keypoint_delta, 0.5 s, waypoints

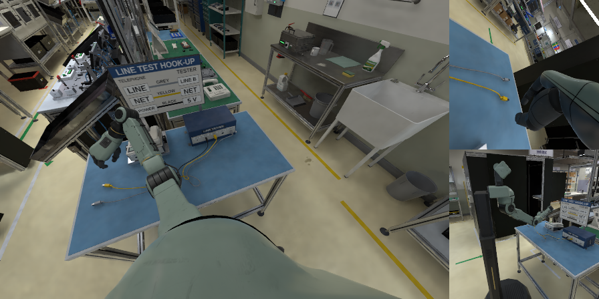R -551 592 410, -44 90 7, -45 -15 -88, 12, tips 19 35 149, 21 78 150, 8 53 89, -13 48 80. Base. Head -12 50. Camera 716, 0 77 64, 100 0 0

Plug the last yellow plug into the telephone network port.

R480573449418447481443450465t500500500i500500500m500501500r500500499 B500500500
